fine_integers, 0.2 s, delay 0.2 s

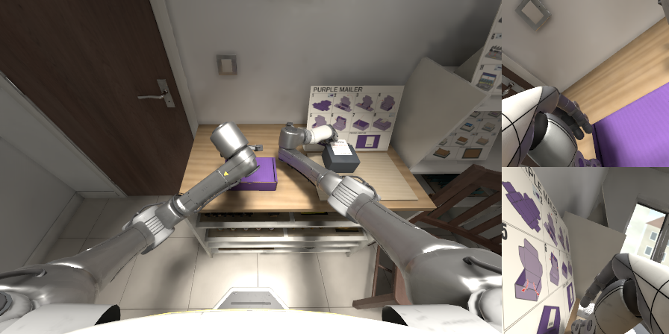R 768 -360 913, 30 -62 -73, -1 -76 65, 10, tips 15 32 135, 17 69 136, 7 47 80, -11 44 72. L 596 80 961, 2 9 -100, -98 -19 -4, 35, tips 14 -25 134, 25 -76 135, 6 -77 135, -11 -77 131. Base. Head 0 50. Camera 134 0 1471, 64 0 -77, 0 -100 0
76798,-36001,91345,24157,1198,3706,964,1545,3200,13475,1670,6901,13581,693,4667,8019,-1094,4356,7175,59565,8027,96126,-23559,19482,684,3528,1434,-2483,13411,2462,-7603,13533,645,-7658,13529,-1127,-7702,13139,0,0,0,23,8708

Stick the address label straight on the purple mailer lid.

76598,-38062,90848,24145,1062,3753,1092,1546,3110,13475,1667,6987,13580,686,4671,8031,-1094,4356,7184,59551,8030,96138,-23557,19483,681,3522,1448,-2472,13411,2467,-7585,13536,648,-7650,13532,-1129,-7695,13143,20,1,1,48,8697
